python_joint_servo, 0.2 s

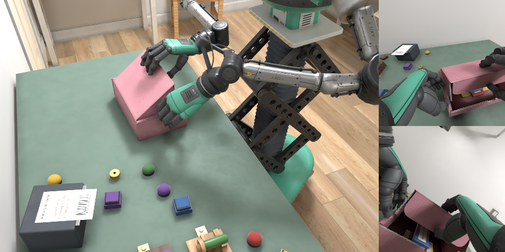R joints 59 15 -94 106 -27 -88 93, 483 90 926, 69 5 -73, 72 5 69, 39, tips 15 22 124, 21 75 125, 4 76 125, -13 93 122, -27 74 109. L joints 13 61 -23 117 50 -48 58, 480 208 882, 5 -51 -86, -99 -16 4, 33, tips 16 -26 123, 21 -73 125, 4 -74 125, -13 -76 122, -27 -78 109. Torso joints 280. Base. Camera 701 892 1482, -27 -69 -68, -93 37 0
right.servo_j([1.034, 0.264, -1.642, 1.847, -0.479, -1.539, 1.616])
right.gripper.move(0.039)
right.move_thumb(0.015, 0.022, 0.124)
right.move_index(0.021, 0.075, 0.125)
right.move_middle(0.004, 0.076, 0.125)
right.move_ring(-0.013, 0.093, 0.122)
right.move_little(-0.027, 0.074, 0.109)
left.servo_j([0.228, 1.060, -0.410, 2.048, 0.866, -0.835, 1.015])
left.gripper.move(0.033)
left.move_thumb(0.016, -0.026, 0.123)
left.move_index(0.021, -0.073, 0.125)
left.move_middle(0.004, -0.074, 0.125)
left.move_ring(-0.013, -0.076, 0.122)
left.move_little(-0.027, -0.078, 0.109)
torso.move(0.280)
base.move(0.000, 0.000, 0.000)

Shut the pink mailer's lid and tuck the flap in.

right.servo_j([1.004, 0.258, -1.691, 1.815, -0.579, -1.546, 1.671])
right.gripper.move(0.023)
right.move_thumb(0.016, 0.026, 0.124)
right.move_index(0.021, 0.071, 0.125)
right.move_middle(0.004, 0.074, 0.125)
right.move_little(-0.027, 0.072, 0.109)
left.servo_j([0.229, 1.052, -0.419, 2.043, 0.859, -0.839, 1.014])
left.gripper.move(0.040)
left.move_thumb(0.015, -0.020, 0.124)
left.move_index(0.021, -0.074, 0.125)
